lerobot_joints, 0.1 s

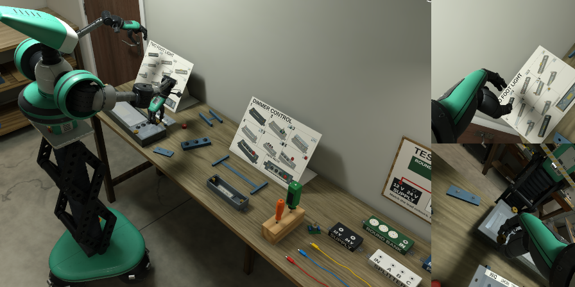R joints 68 3 -87 38 95 -105 -147, 448 -65 950, 0 0 -100, -100 -7 0, 18, tips 15 30 125, 24 63 126, 6 64 125, -10 40 66, -21 39 59. L joints 52 54 -32 98 55 -62 6, 603 284 1249, 35 2 -94, -88 34 -32, 40, tips 15 -19 124, 23 -74 125, 6 -74 126, -10 -40 66, -22 -39 60. Torso joints 428. Base. Camera -537 -1594 2232, 53 58 -62, 74 -67 2
{"right_j1.pos": 68.1, "right_j2.pos": 3.2, "right_j3.pos": -87.2, "right_j4.pos": 38.2, "right_j5.pos": 94.6, "right_j6.pos": -105.0, "right_j7.pos": -147.4, "right_grip.pos": 19, "right_thumb_x.pos": 15.0, "right_thumb_y.pos": 30.1, "right_thumb_z.pos": 124.5, "right_index_x.pos": 23.7, "right_index_y.pos": 62.7, "right_index_z.pos": 125.8, "right_middle_x.pos": 5.9, "right_middle_y.pos": 63.7, "right_middle_z.pos": 125.4, "right_ring_x.pos": -10.0, "right_ring_y.pos": 40.4, "right_ring_z.pos": 65.7, "right_little_x.pos": -21.5, "right_little_y.pos": 38.9, "right_little_z.pos": 59.4, "left_j1.pos": 52.4, "left_j2.pos": 53.6, "left_j3.pos": -32.2, "left_j4.pos": 98.4, "left_j5.pos": 55.2, "left_j6.pos": -62.4, "left_j7.pos": 6.3, "left_grip.pos": 42, "left_thumb_x.pos": 15.2, "left_thumb_y.pos": -19.3, "left_thumb_z.pos": 124.3, "left_index_x.pos": 23.5, "left_index_y.pos": -74.4, "left_index_z.pos": 125.5, "left_middle_x.pos": 6.2, "left_middle_y.pos": -74.3, "left_middle_z.pos": 125.7, "left_ring_x.pos": -9.6, "left_ring_y.pos": -40.2, "left_ring_z.pos": 65.9, "left_little_x.pos": -21.6, "left_little_y.pos": -39.2, "left_little_z.pos": 59.6, "t1.pos": 428.3, "forward.pos": 0.0, "left.pos": 0.0, "turn_left.pos": 0.0}

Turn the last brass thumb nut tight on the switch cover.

{"right_j1.pos": 65.7, "right_j2.pos": 10.7, "right_j3.pos": -82.0, "right_j4.pos": 45.6, "right_j5.pos": 99.7, "right_j6.pos": -98.2, "right_j7.pos": -127.8, "right_grip.pos": 3, "right_thumb_x.pos": 16.3, "right_thumb_y.pos": 41.3, "right_thumb_z.pos": 121.6, "right_index_x.pos": 22.6, "right_index_y.pos": 59.0, "right_index_z.pos": 124.1, "right_middle_x.pos": 5.9, "right_middle_y.pos": 58.6, "right_middle_z.pos": 124.0, "right_ring_x.pos": -10.0, "right_ring_y.pos": 40.3, "right_ring_z.pos": 63.2, "right_little_x.pos": -20.5, "right_little_y.pos": 39.9, "right_little_z.pos": 56.4, "left_j1.pos": 52.4, "left_j2.pos": 53.6, "left_j3.pos": -32.2, "left_j4.pos": 98.5, "left_j5.pos": 55.2, "left_j6.pos": -62.5, "left_j7.pos": 6.3, "left_grip.pos": 42, "left_thumb_x.pos": 15.3, "left_thumb_y.pos": -19.4, "left_thumb_z.pos": 124.3, "left_index_x.pos": 23.6, "left_index_y.pos": -74.5, "left_index_z.pos": 125.7, "left_middle_x.pos": 6.2, "left_middle_y.pos": -74.4, "left_middle_z.pos": 125.7, "left_ring_x.pos": -9.6, "left_ring_y.pos": -40.4, "left_ring_z.pos": 65.9, "left_little_x.pos": -20.7, "left_little_y.pos": -39.5, "left_little_z.pos": 59.5, "t1.pos": 428.2, "forward.pos": 0.0, "left.pos": -0.1, "turn_left.pos": 0.0}
